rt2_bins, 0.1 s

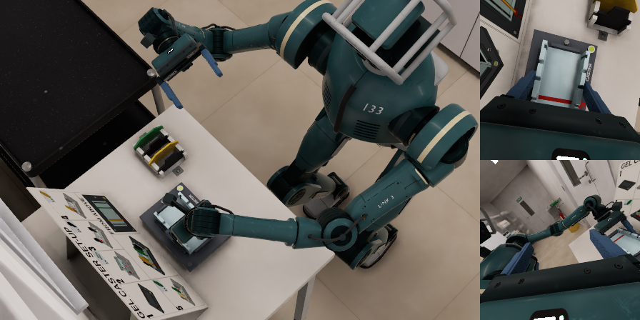R 371 -259 304, 18 98 -7, 89 -20 -41, 110. L 563 -119 51, 0 -49 -87, -100 -1 0, 88. Base. Camera 848 477 1649, -28 -35 -89, -74 67 -3

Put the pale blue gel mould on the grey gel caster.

0 132 128 121 119 133 118 90 128 128 129 128 128 128 15 128 128 128
